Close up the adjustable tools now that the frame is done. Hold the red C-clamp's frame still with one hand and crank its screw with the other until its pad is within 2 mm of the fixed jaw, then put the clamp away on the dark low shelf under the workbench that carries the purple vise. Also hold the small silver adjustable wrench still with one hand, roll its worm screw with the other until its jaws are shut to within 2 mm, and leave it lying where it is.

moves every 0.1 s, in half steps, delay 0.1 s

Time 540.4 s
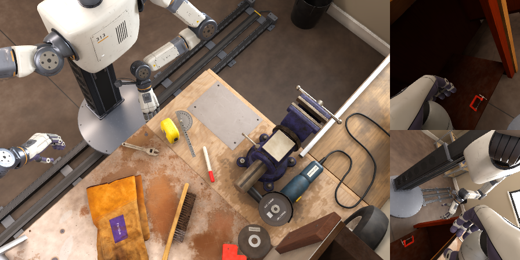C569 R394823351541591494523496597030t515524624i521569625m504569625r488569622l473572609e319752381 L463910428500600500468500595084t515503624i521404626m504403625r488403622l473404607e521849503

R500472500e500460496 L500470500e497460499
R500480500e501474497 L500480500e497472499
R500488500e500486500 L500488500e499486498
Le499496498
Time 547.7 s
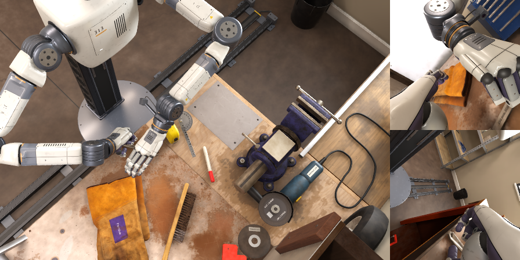C569 R453857370540591493524497597015t517526606i517568608m507543574r490540566l478539560e351801346 L470842353496594465562530572096t515536606i521371607m504370608r488369604l470377586e537788450

Rt501503500i500497500
Rt501505500i500495500
hold
Ri501495500
Ri500496500
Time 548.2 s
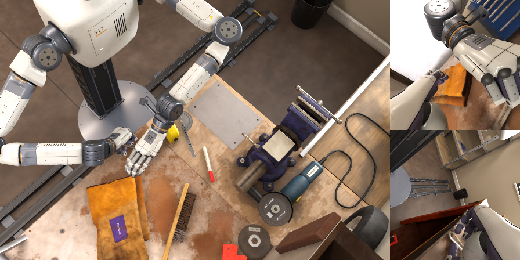C569 R453857370540591493524497597009t517530606i518563607m507543574r490540566l478539560e351801346 L470842353496594465562530572096t515536606i521371607m504370608r488369604l470377586e537788450

Rt500502500i500496500
Rt500503501i500496501
Rt500504501i500496501
Rt500504500i500496500
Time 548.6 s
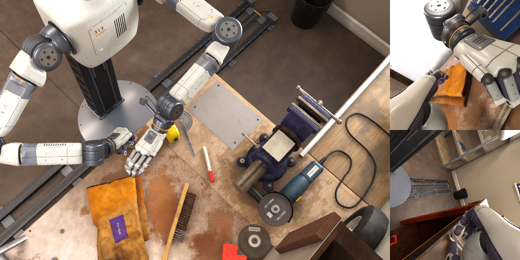C569 R453856370540591493523497597004t517532606i518559608m507543574r490540566l478539560e351801346 L470842353496594465562530572096t515536606i521371607m504370608r488369604l470377586e537788450

Rt500501499i500499499
Rt501503497i501497497m500500498r500500498l501500498 L502500499
Ri501496497m500500497r500500497
Rt501505498i501494498m500500497l501500497
